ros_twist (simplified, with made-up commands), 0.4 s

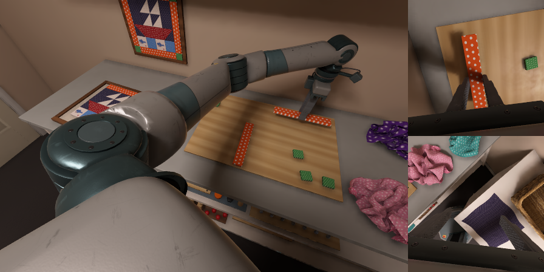R 455 -370 271, 0 1 -100, -32 -95 -1, 128. L 761 240 69, -1 1 -100, -86 -51 0, 34. Base. Head 52 50. Camera 106 54 581, 39 51 -77, 79 -61 -1

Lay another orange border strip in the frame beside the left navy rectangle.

right_twist: {linear: {x: -0.005, y: 0.009, z: 0.005}, angular: {x: -0.01, y: 0.00, z: 0.00}}
right_gripper: {position: 0.128}
left_twist: {linear: {x: -0.004, y: 0.007, z: 0.002}, angular: {x: 0.00, y: 0.00, z: 0.00}}
left_gripper: {position: 0.027}
cmd_vel: {linear: {x: -0.109, y: 0.181}, angular: {z: 0.004}}
head: {pan: 0.00, tilt: 0.00}
